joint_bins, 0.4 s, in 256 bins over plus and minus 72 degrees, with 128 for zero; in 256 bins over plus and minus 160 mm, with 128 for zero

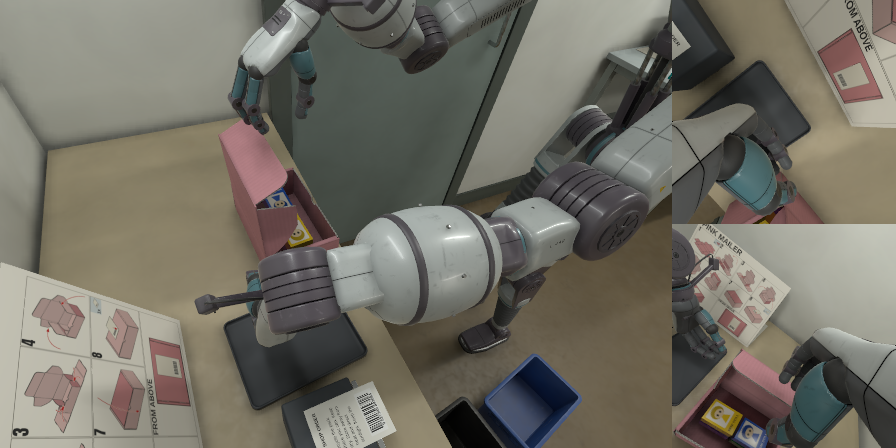R joints 63 9 -33 89 23 -97 22, 798 9 1112, -5 -3 -100, 97 23 -6, 52, tips 22 22 153, 30 94 154, 5 94 154. L joints 61 12 -6 47 39 -93 97, 888 200 903, 14 -89 -44, 7 -43 90, 18, tips 22 -39 153, 30 -76 154, 6 -79 154. Torso joints 551. Base. Camera 892 565 1474, -24 -62 -75, -96 28 7

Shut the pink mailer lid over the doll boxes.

154 120 106 88 151 129 141 112 128 128 128 128 128 128 128 128 128 132 119 125 114 125 140 130 36 128 127 128 128 129 129 128 129 128 128 128 128 128
